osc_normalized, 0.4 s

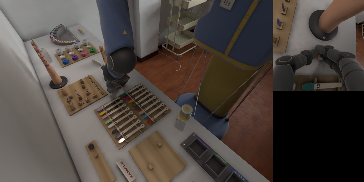R 674 -195 808, -21 -52 -83, -93 -15 33, 1, tips 0 -13 175, 15 0 173, -15 21 179. Base. Camera 853 332 1365, -32 -58 -75, -85 53 -5

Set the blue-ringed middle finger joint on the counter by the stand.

[0.000, 0.000, 0.000, 0.000, 0.000, 0.000, 0.78, 0.000, -0.042, 0.013, 0.000, 0.103, 0.025, 0.000, 0.015, -0.003, 0.000, 0.000, 0.000]
